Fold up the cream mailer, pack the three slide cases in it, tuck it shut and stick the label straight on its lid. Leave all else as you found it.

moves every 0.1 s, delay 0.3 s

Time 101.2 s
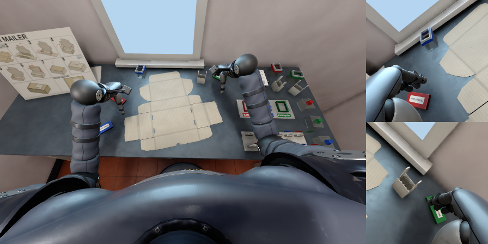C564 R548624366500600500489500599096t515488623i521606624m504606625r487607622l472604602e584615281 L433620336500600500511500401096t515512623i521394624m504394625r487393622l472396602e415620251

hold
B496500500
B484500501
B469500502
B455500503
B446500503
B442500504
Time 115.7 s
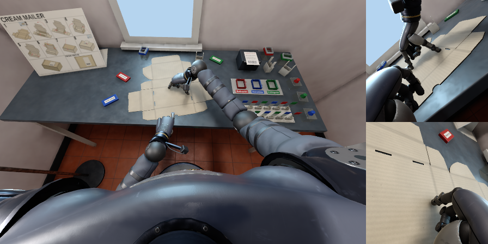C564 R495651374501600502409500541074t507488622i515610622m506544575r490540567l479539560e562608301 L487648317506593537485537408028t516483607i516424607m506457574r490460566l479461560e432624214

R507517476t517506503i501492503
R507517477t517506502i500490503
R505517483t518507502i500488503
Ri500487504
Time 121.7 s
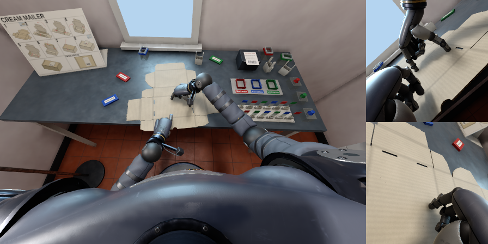C564 R498650356499600501409499541069t515489622i516601625m506544575r490540567l479539560e572615289 L484653317508593537480538410028t516483607i516424607m506457574r490460566l479461560e425622215

L498502510
R503515497i501490502 L499499512
L499497512
L500493508
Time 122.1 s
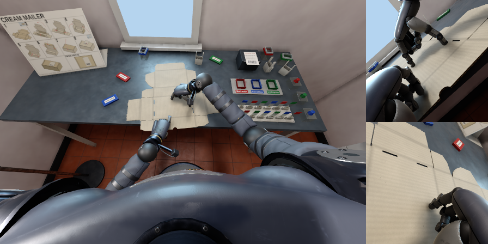C564 R498650356499600501409499541069t515489622i515601625m506544575r490540567l479539560e572615289 L482656318510592537477538411028t516483607i516424607m506457574r490460566l479461560e421622215

L500489505
L500485505
L500481507
L499479511t500498499
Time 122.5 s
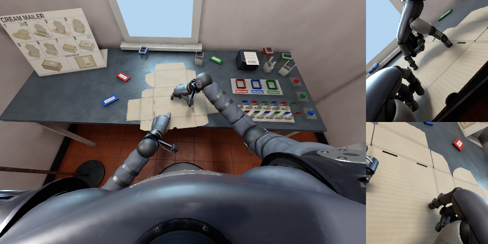C564 R498650356499600501409499541069t515489622i515601625m506544575r490540567l479539560e572615289 L481654322510592537477538410028t516483607i516424607m506457574r490460566l479461560e420622219

L498479515
L498480519t500497498e495502525
L498482522e496501528
L498487526t499497498
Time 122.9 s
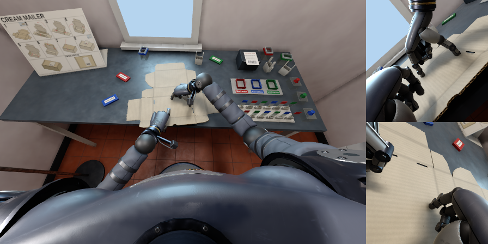C564 R498650356499600501409499541069t515489622i515601625m506544575r490540567l479539560e572615289 L481646325510592537477538410029t517484607i516424607m506457574r490460566l479461560e419623225

L498491528499500500500
L497496529t498498499
L497500529
L497504526
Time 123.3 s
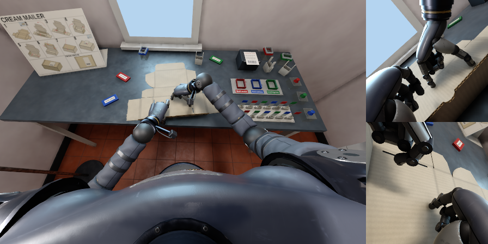C564 R498650356499600501409499541069t515489622i515601625m506544575r490540567l479539560e572615289 L480640334510593536477538410027t517483606i516424607m506457574r490460566l479461560e419623236

L498507523
L498508518
L498507513t498499499
hold
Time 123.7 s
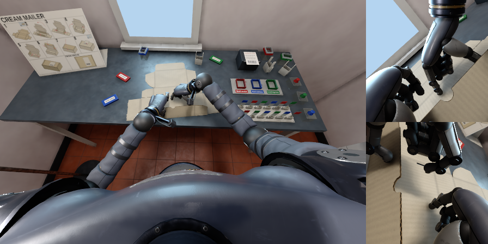C564 R498650356499600501409499541069t515489622i515601625m506544575r490540567l479539560e572615289 L479641344510593536477537410027t516482606i516424607m506457574r490460566l479461560e419623244

L499502505
hold
hold
Lt499500500
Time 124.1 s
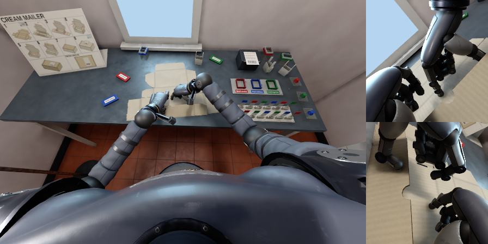C564 R498650356499600501409499541069t515489622i515601625m506544575r490540567l479539560e572615289 L479642346510593536477537410027t516482606i516424607m506457574r490460566l479461560e420623245

hold
Lt498500500
hold
L499503503
hold
L498503504
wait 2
Lt499499500
L498503504
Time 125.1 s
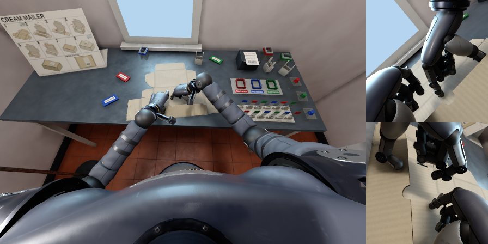C564 R498650356499600501409499541069t515489622i515601625m506544575r490540567l479539560e572615289 L479642347510593536477538410028t516483606i516424607m506457574r490460566l479461560e420623246

hold
hold
L499504504
hold
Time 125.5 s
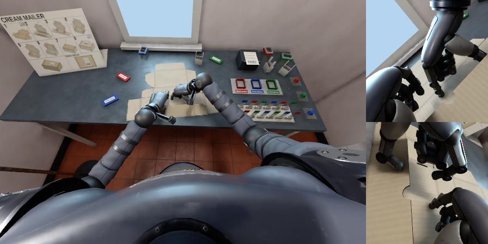C564 R498650356499600501409499541069t515489622i515601625m506544575r490540567l479539560e572615289 L479642347510593536477538410028t517483607i516424607m506457574r490460566l479461560e420623246

hold
Lt498499499
hold
L499504504
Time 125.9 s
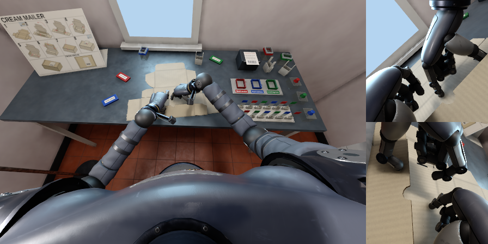C564 R498650356500600501409499541069t515489622i515601625m506544575r490540567l479539560e572615289 L479642347510593536477538410028t516483607i516424607m506457574r490460566l479461560e420623246

L498501501
L497490489496501502500
L492481477493502504500
L479483473491506505500
L466492474490509507500t499500500
L460497477490510508500
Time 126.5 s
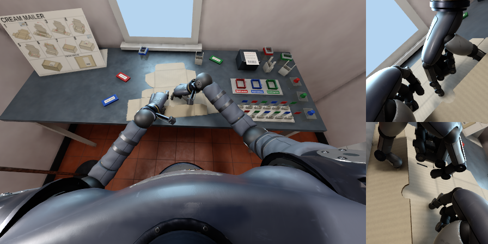C564 R498650356499600501409499541069t515489622i515601625m506544575r490540567l479539560e572615289 L479640345509593534476535410027t516482606i516424607m506457574r490460566l479461560e419623245

L459499478489510508500t501501500
L459499478489511508500
L464499480490510507500
L479499489494506504500
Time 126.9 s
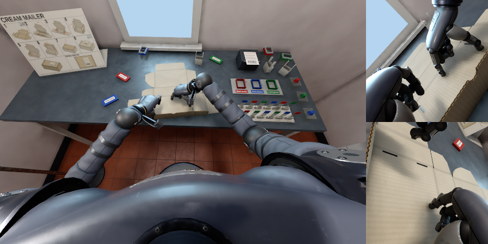C564 R498650356499600501409499541069t515489622i515601625m506544575r490540567l479539560e572615289 L464635331502598520462519410027t514482606i516424607m506457574r490460566l479461560e399613244

L493500498
hold
hold
L500501501
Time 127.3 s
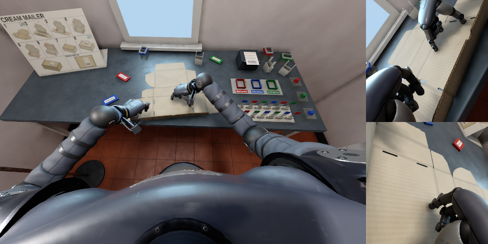C564 R498650356499600501409499541069t515489622i515601625m506544575r490540567l479539560e572615289 L452635324496599510451506413027t516482606i516424607m506457574r490460566l479461560e388605242

hold
L499502502
hold
L500502502
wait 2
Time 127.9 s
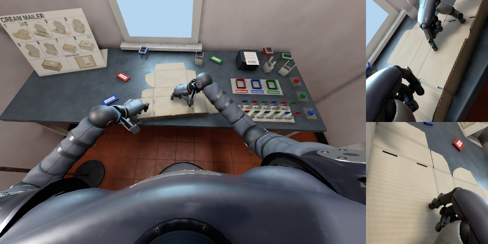C564 R498650356499600501409499541069t515489622i515601625m506544575r490540567l479539560e572615289 L452635324495599509451506413027t516482606i516424607m506457574r490460566l479461560e388604242

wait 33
L500516505
L500531508
L500538509
L500534510
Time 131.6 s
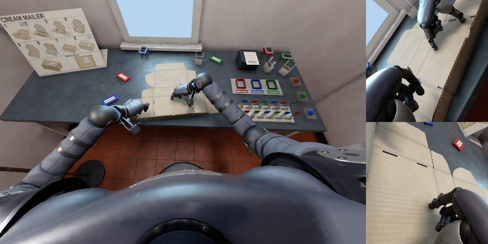C564 R498650356499600501409499541069t515489622i515601625m506544575r490540567l479539560e572615289 L452637325495599509451506413027t516482606i516424607m506457574r490460566l479461560e388605242

L498521517499503499500
L497506525499506498500
L501498530498510497500
L507496530496514495500
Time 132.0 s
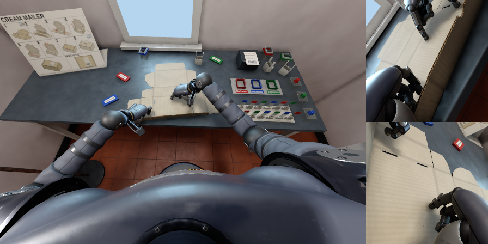C564 R498650356499600501409499541068t515489622i515601625m506544575r490540567l479539560e572615289 L451650329496600508449505414027t516482606i516424607m506457574r490460566l479461560e391608242

L513494527496515494500
L518495523496515495500
L524496517495516495500
L528495512495516495500
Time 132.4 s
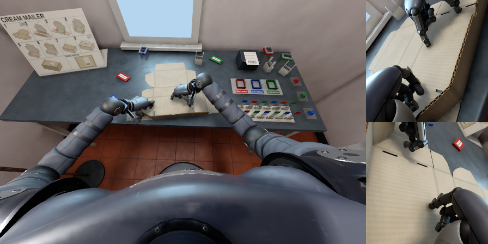C564 R498650356499600501409499541069t515489622i515601625m506544575r490540567l479539560e572615289 L454649341503600504435505424027t516482606i516424607m506457574r490460566l479461560e391605256

L529496506495515496500
L530499501495514496500t501500500
L528501495494514497500
L526502490494513497500
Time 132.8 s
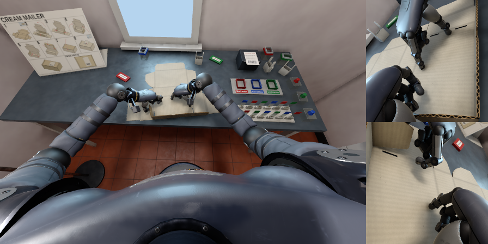C564 R498650356499600501409499541069t515489622i515601625m506544575r490540567l479539560e572615289 L464647345510599497421506439027t516482606i516424607m506457574r490460566l479461560e396604266

L522503487495512497500
L519505485496511498500
L515505486496510498500
L510506487496508499500
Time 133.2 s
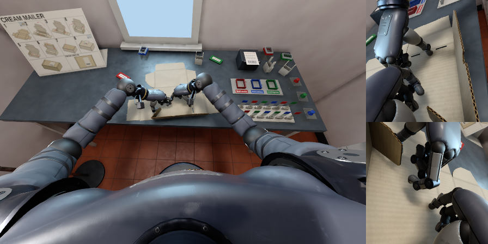C564 R498650356499600501409499541069t515489622i515601625m506544575r490540567l479539560e572615289 L477647340513598486410505457028t516483606i516424607m506457574r490460566l479461560e404605275

L505504492497505499500
L502502497
hold
L500498503
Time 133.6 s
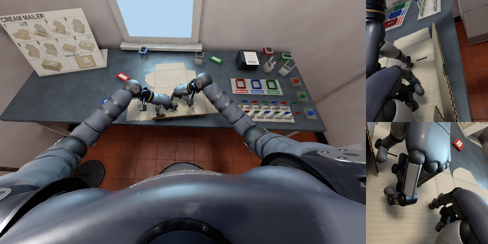C564 R498650356499600501409499541069t515489622i515601625m506544575r490540567l479539560e572615289 L481649335512597480405505468027t516482606i516424607m506457574r490460566l479461560e406606276

L498482508503498501500
L495464514506495502500t500500501
L490456516507494502500
L484460517507494502500
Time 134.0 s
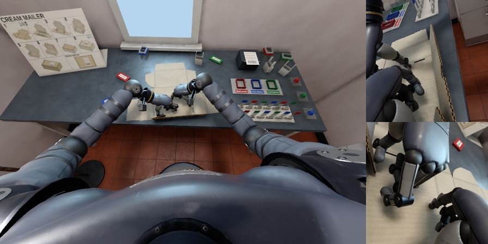C564 R498650356499600501409499541069t515489622i515601625m506544575r490540567l479539560e572615289 L481645336512597481406506468027t516482606i516424607m506457574r490460566l479461560e405605276

L476474524508494502500t500500499
L468489532508494502500t500500499
L465500536507494502500
L465504537507495502500
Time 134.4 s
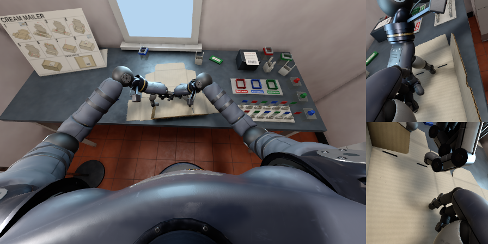C564 R498650356499600501409499541068t515489622i515601625m506544575r490540567l479539560e572615289 L476630342511599492408507461028t516483607i516424607m506457574r490460566l479461560e401601278

L466505537507495502500
L466506537507495502500
L466506537507494502500
L466509536507494502500
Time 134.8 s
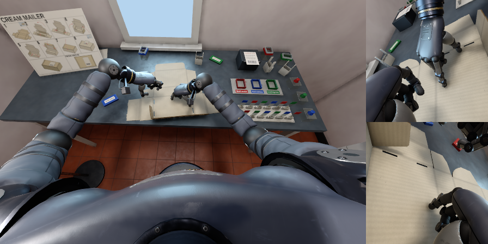C564 R498650356499600501409499541068t515489622i515601625m506544575r490540567l479539560e572615289 L460630359508600505412509454027t516482606i516424607m506457574r490460566l479461560e397596279

L470519532508494502500
L476529526509494502500
L486541515508494502500
L495546506507494502500
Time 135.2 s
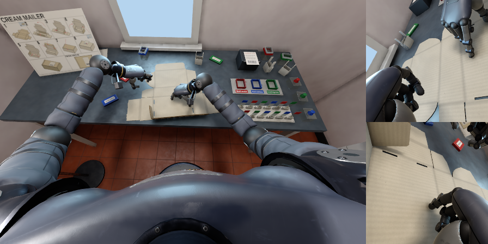C564 R498650356499600501409499541068t515489622i515601625m506544575r490540567l479539560e572615289 L447632372505599514415512448027t516482606i516424607m506457574r490460566l479461560e398595281

L501532501
L501512500502499501500
hold
hold
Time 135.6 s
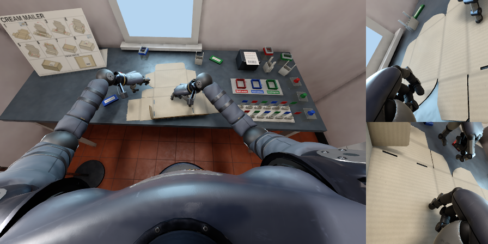C564 R498650356499600501409499541068t515489622i515601625m506544575r490540567l479539560e572615289 L442649378501597525420516443027t516482606i516424607m506457574r490460566l479461560e402601278

hold
L500502501
hold
hold
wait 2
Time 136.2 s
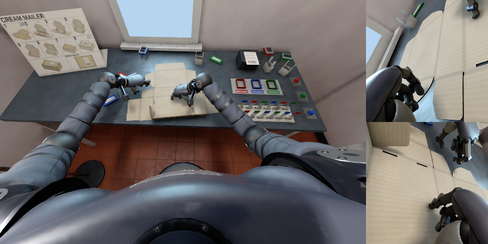C564 R498650356499600501409499541068t515489622i515601625m506544575r490540567l479539560e572615289 L442649378501597526420516443027t516482606i516424607m506457574r490460566l479461560e402601278

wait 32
L500506502
L501510501
L502513501
L502512501
L503508501
L505503502
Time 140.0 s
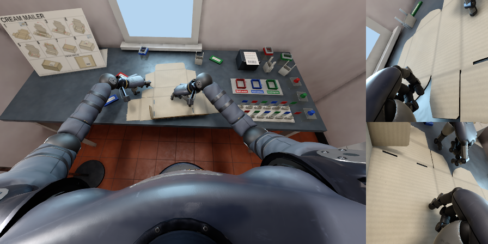C564 R498650356499600501409499541068t515489622i515601625m506544575r490540567l479539560e572615289 L442652378501597526420516443027t516482606i516424607m506457574r490460566l479461560e403602278

L506503502
L505503502
L504502501
L503501501
